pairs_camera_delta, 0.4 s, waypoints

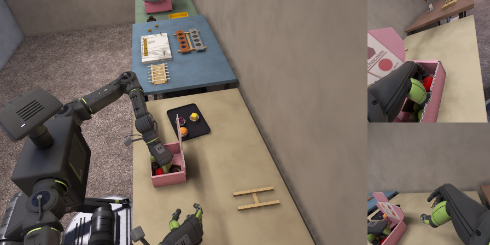R 10 257 749, 3 -26 96, 93 -34 -12, 24, tips 15 20 124, 15 74 125, 6 44 74, -10 40 66, -21 39 59. L -97 217 1083, 0 84 55, -71 -39 59, 28, tips 15 -17 125, 15 -76 125, 6 -44 66, -10 -42 59, -22 -41 54. Base. Camera 923, -8 -71 -69

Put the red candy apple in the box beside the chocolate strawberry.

R: position x=+0 y=+0 z=+0 grip=+1 thumb thumb_x=-1 thumb_y=+0 thumb_z=+0 index index_x=+0 index_y=+0 index_z=+0 middle middle_x=+0 middle_y=+0 middle_z=+0 ring ring_x=+0 ring_y=+0 ring_z=+0 little little_x=+0 little_y=+0 little_z=+0 | L: position x=+0 y=+0 z=+0 rotation rx=+0.0 ry=-0.1 rz=+0.1 grip=+3 thumb thumb_x=+0 thumb_y=+2 thumb_z=+0 index index_x=+0 index_y=-2 index_z=+0 middle middle_x=+0 middle_y=+0 middle_z=+0 ring ring_x=+0 ring_y=+1 ring_z=+0 little little_x=+0 little_y=+0 little_z=+0 | base forward=+0 left=+0 turn_left=+0.0
